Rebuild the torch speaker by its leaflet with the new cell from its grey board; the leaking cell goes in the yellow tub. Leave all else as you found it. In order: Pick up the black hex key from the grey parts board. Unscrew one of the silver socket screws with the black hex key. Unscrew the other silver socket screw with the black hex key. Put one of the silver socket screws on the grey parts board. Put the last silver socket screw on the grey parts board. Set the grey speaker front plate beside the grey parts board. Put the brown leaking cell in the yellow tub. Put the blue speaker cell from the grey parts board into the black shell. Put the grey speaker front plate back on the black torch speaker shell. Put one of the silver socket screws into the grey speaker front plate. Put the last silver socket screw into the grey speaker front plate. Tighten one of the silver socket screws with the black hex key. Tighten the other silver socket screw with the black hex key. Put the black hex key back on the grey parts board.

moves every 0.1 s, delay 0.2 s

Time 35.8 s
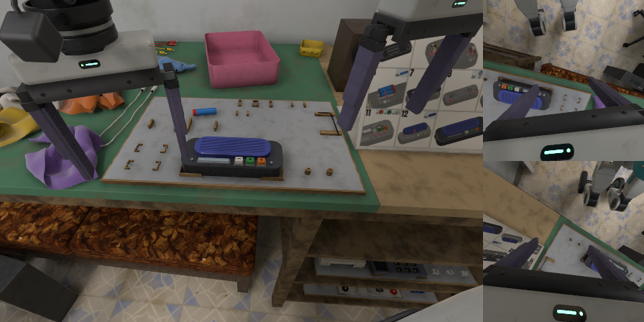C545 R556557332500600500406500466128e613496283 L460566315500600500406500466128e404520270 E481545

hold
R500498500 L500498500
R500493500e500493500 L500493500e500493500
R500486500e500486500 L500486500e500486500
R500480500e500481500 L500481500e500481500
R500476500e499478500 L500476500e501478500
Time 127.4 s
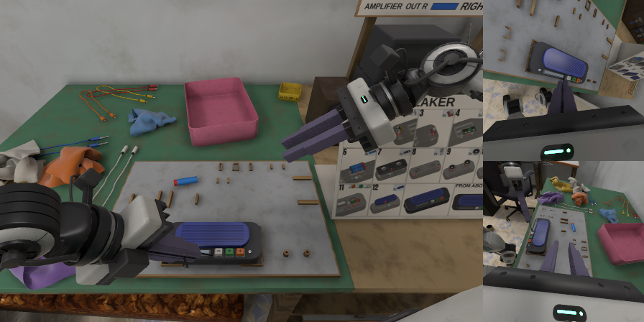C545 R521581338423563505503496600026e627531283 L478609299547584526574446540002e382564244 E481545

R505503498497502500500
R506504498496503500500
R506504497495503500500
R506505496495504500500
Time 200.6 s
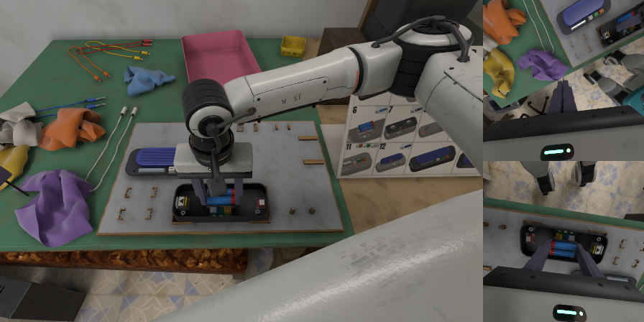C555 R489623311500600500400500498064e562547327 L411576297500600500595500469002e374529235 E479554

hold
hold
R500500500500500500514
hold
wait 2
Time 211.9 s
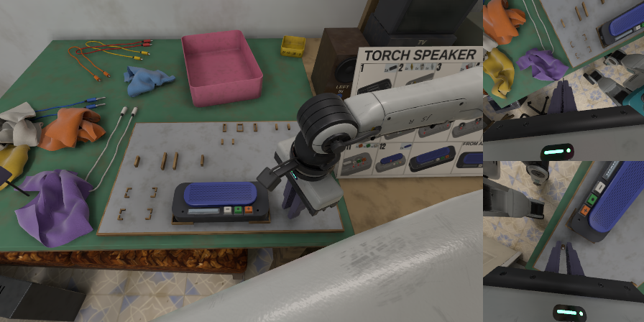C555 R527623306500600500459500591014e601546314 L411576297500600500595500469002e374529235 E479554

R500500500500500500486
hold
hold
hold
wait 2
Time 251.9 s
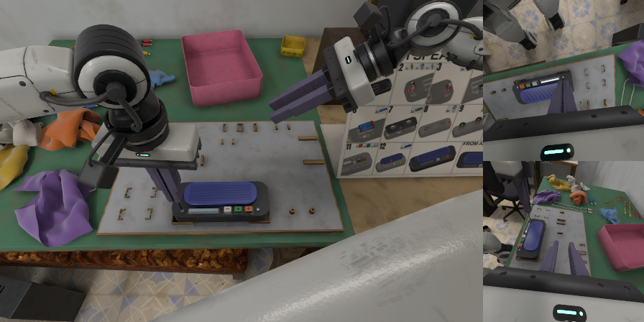C555 R516585343422563504502496600026e625539291 L469602303500600500400500495002e401532271 E479554

L499501500500447500500
L499500500500446499500
L500500499500446499500
L500500499500447500500
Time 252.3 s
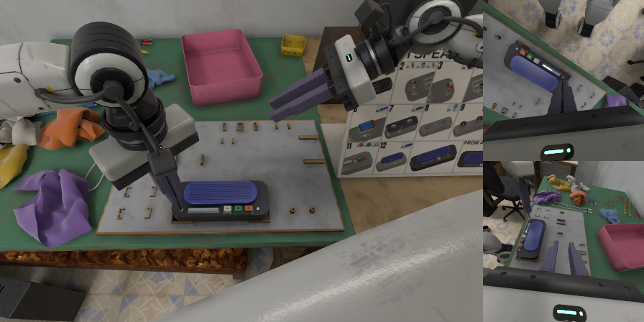C555 R516584343422563504502496600026e625539291 L468602303500600500434500425002e401531271 E479554

L500500499500447500500
L500500499500446500500
L500500499500446500500
L501500500500447500500
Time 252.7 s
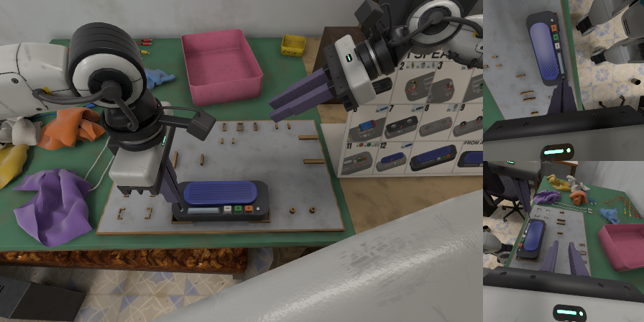C555 R516585343422563504502496600026e625539291 L468602303500600500508500400002e400531270 E479554

L501500500500447500500
L501500499500446500500
L501500499500446500500e500495500
L501500500500446500500
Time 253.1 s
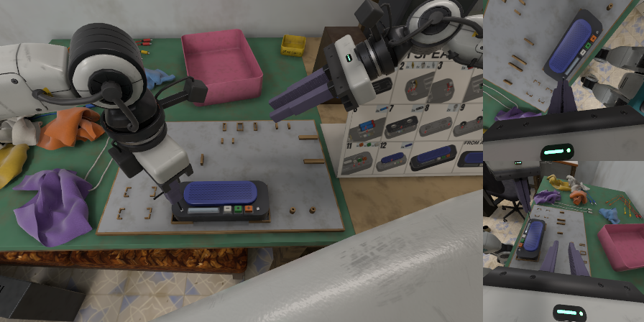C555 R516585343422563504502496600026e625539291 L468602302500600500578500437002e401531270 E479554

L501500500500447500500
L500501500500447500500
L500500500500446500500
L501500500500446500500
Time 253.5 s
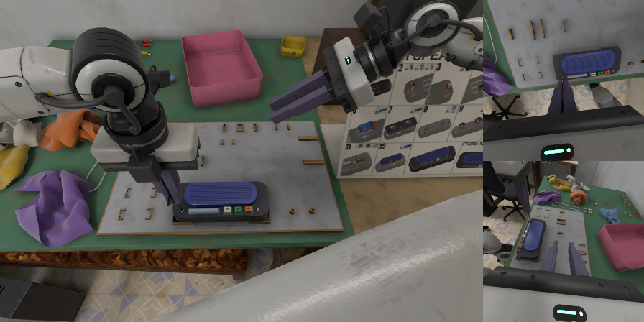C555 R516586343422563504502497600026e625539291 L469603302500600500599500513002e401531270 E479554

L501500501500447500500
L501500501500447500500e502496501
L500500501500448500500
L500503501500460500500
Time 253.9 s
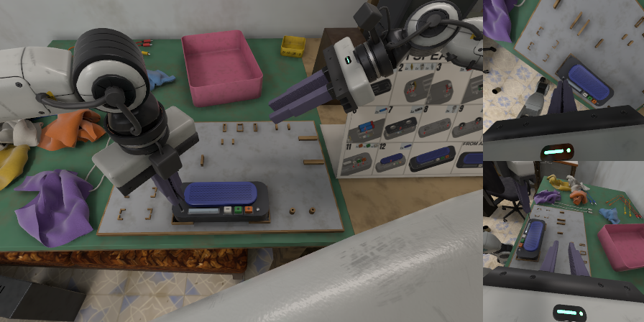C555 R516585343422563504502497600026e625539291 L469603302500600500559500581002e401530270 E479554

L500505500499475500500
L500504500499488500500
L500502500500496500500
hold
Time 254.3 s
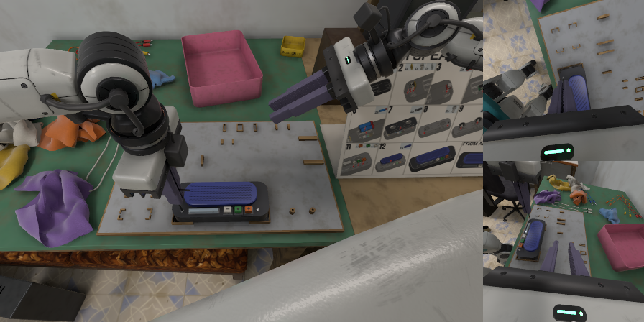C555 R516585343422563504502496600026e625539291 L469604303500600500504500600002e401530271 E479554

hold
L500501500500523500500
L500501499500545500500
L500501499500553500500
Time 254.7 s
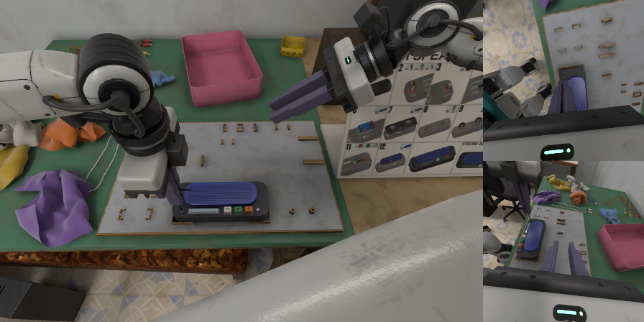C555 R516586343422563504502496600026e625539291 L469604303500600500500500600002e401530271 E479554

L499501499500553500500
L499501499500553500500
L499501499500554500500
L499501500499554500500e500499500
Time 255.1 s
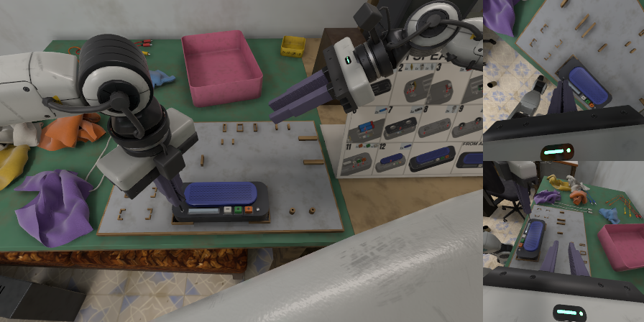C555 R516586343422563504502496600026e625539291 L469604302500600500567500575002e401531271 E479554

L499501500499554500500
L499501500500553500500
L499501500500553500500
L499501500500554500500
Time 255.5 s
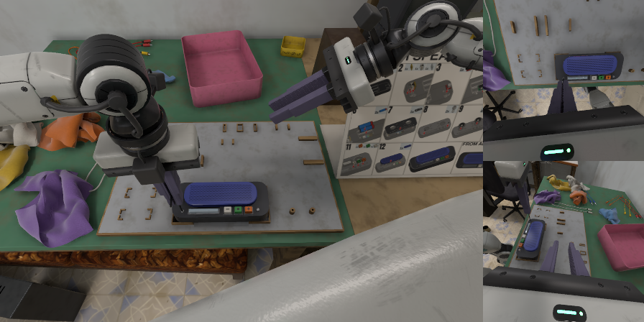C555 R516586343422563504502496600026e625539291 L469604302500600500600500503002e401531270 E479554

L499501500500554501500
L499501500500553501500
L499501500500553500500
L499501501500554500500
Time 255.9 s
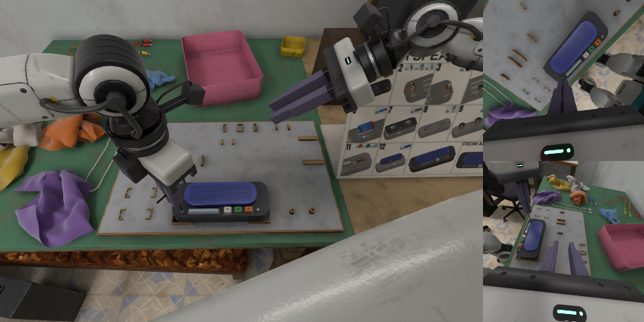C555 R516586343422563504502496600026e625539291 L469604302500600500571500430002e401532270 E479554

L499501501500554500500
L499501501500553501500
L499501501500553501500
L500501501500554501500e502496501
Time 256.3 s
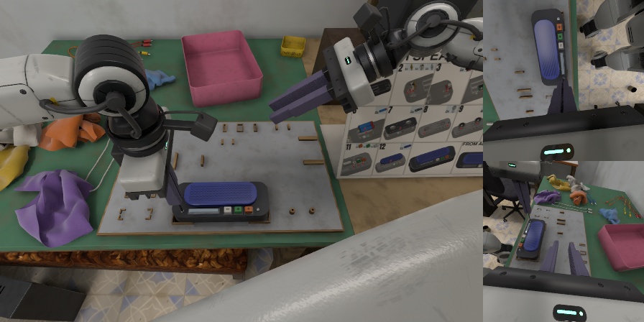C555 R516586343422563504502496600026e625539291 L468604303501600500499500400002e400533270 E479554

L500501501500554501500
L500501501500553501500
L500501501500553500500
L500501501500553500500
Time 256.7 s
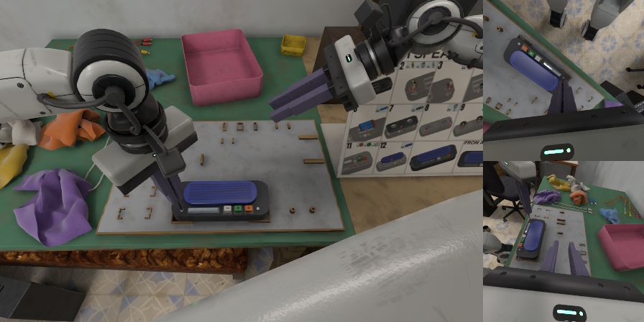C555 R516584343422563504502496600026e625539291 L468603303500600500427500432002e401531270 E479554

L500501501500553500500
L501501501500548501500
L501501500501541501500
L500501500501531500500
